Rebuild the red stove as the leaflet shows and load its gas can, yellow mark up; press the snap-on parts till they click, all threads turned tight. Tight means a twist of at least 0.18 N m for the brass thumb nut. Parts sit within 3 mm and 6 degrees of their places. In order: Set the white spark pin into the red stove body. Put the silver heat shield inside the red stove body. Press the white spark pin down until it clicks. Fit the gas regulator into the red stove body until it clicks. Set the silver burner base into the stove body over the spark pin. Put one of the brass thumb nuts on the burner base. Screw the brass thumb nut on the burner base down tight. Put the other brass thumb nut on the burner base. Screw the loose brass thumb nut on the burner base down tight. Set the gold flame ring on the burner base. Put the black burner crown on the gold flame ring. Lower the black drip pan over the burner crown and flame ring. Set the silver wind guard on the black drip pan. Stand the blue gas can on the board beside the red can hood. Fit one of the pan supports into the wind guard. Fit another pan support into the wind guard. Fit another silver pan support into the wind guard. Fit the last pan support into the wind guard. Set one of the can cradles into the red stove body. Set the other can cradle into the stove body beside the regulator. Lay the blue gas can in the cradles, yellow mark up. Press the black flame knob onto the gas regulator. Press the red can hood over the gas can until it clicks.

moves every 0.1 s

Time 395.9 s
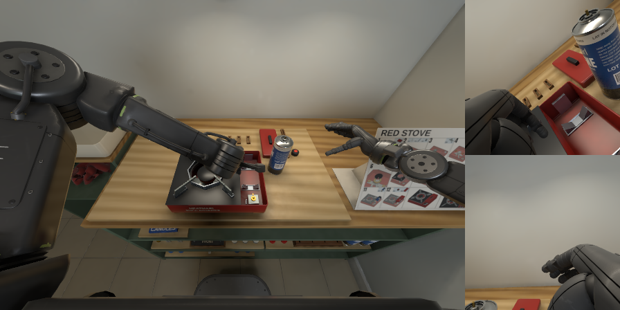C548 R576586340425553539525469592081t512489603i518587605m503590605r489590602l477587586e628556233 L505605329511599506490507401014t513479604i512442606m505464562r492466555l482467550e430528304 E500548

R492526495497508515500e499519501 L475483503502503500500e473487487
R490527495498507516500e499514505 L474483503502503500500e473488486
R489530494498507517500 L474483503502503500500
R489532493497508518500 L471481504502504501500
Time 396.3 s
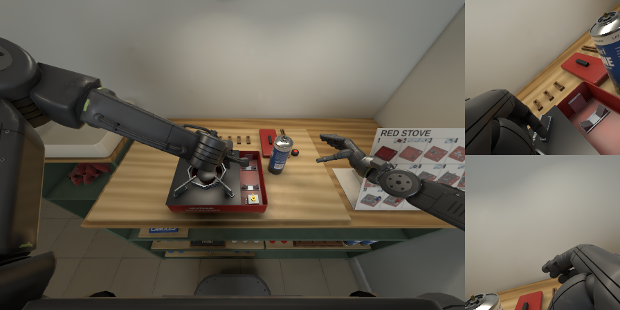C548 R574593339421542544537475590081t512489603i518587605m503590605r489590602l477587586e628561234 L497601331512599508487509401014t513479604i512442606m505464562r492466555l482467550e420524300 E500548

R486541491496511523500 L462475506503505501500
R482548491496513527500e494491554 L452468508504506501500e448487462
R479545495496512525500e489500560 L445464509504507500500e442494454
R476534501497510518500e487509555 L443462509504508500500e440505451
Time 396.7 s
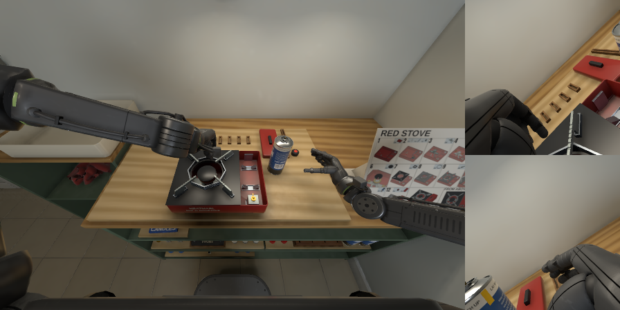C548 R568609337418519554554494584081t512489603i518587605m503590605r489590602l477587586e627557249 L482590334511599511480513403014t513479604i512442606m505464562r492466555l482467550e403521288 E500548

R476520508498506510500e487511542 L443462508504508500500e443515450
R478510510e489511530 L444461508505507501500e448523451
R485503508500501501500 L443462508505507501500e457523452
R493500503 L443462509505507501500
